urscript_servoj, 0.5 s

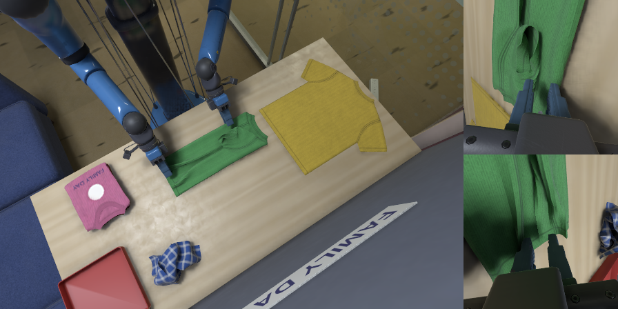R joints -10 -30 115 -11 -44 -74, 388 -187 35, 67 -1 -74, 74 0 67, 22. L joints -43 -34 117 -33 -55 -36, 331 121 38, 66 0 -75, -75 1 -66, 22. Torso joints 736. Base. Camera 708 -89 993, -25 15 -96, 52 85 0
servoj([-0.1828, -0.5273, 2.0026, -0.1860, -0.7614, -1.2942]) # right
rq_move(196) # right
servoj([-0.7418, -0.5887, 2.0444, -0.5763, -0.9625, -0.6212]) # left
rq_move(196) # left
set_torso([0.736])
set_base([0.000, 0.000, 0.0000])

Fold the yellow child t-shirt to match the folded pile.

servoj([-0.2054, -0.5186, 2.1609, -0.1483, -1.0989, -1.1542]) # right
rq_move(195) # right
servoj([-0.5699, -0.5823, 2.2013, -0.3054, -1.1482, -1.0793]) # left
